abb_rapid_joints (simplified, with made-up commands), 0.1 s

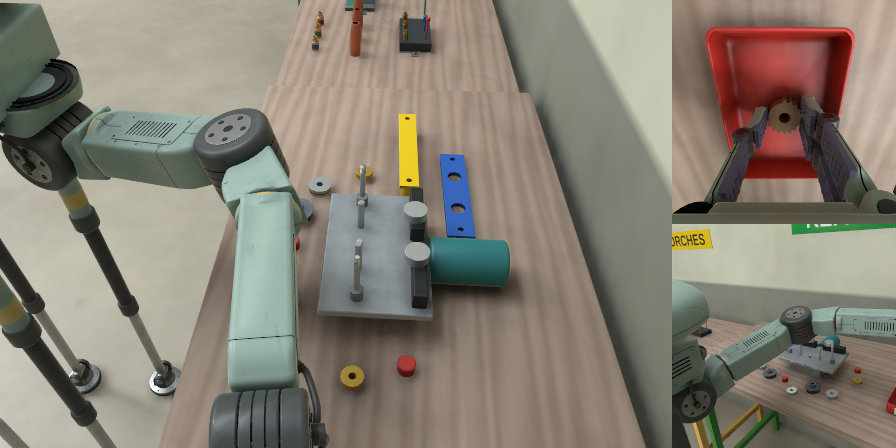R joints 16 104 94 66 75 92 13, 638 -480 34, 0 0 -100, -100 8 0, 35. Torso joints 602. Base. Camera 708 -646 670, -6 70 -71, 100 7 -1
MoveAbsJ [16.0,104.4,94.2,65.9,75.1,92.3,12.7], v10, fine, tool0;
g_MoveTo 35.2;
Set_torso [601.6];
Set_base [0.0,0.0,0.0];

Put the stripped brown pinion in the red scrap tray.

MoveAbsJ [15.7,103.8,94.5,66.7,75.4,91.5,12.2], v80, fine, tool0;
g_MoveTo 31.7;
Set_base [0.0,0.2,0.0];
